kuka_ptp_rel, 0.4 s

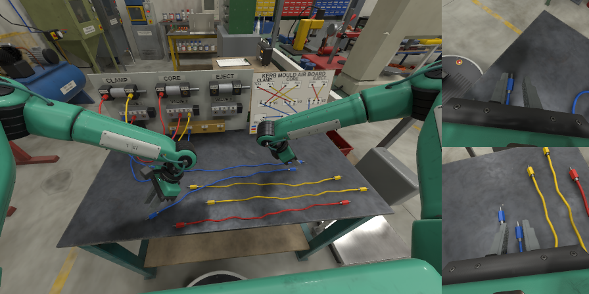R joints 110 36 -134 109 -101 97 -20, 537 -356 869, -2 -71 -71, -100 2 1, 26. L joints 104 22 -123 115 -71 100 25, 397 197 871, -34 62 -71, 88 48 1, 26. Torso joints 569. Base. Head -6 44. Camera 137 -9 1364, 71 -7 -70, -10 -100 0

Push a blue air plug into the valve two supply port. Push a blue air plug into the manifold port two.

R: PTP_REL {A1 -0.12, A2 0.27, A3 -0.11, A4 -0.21, A5 0.01, A6 -0.05, A7 0.01}
L: PTP_REL {A1 -0.26, A2 -0.22, A3 -0.02, A4 -0.17, A5 0.33, A6 -0.13, A7 0.59}
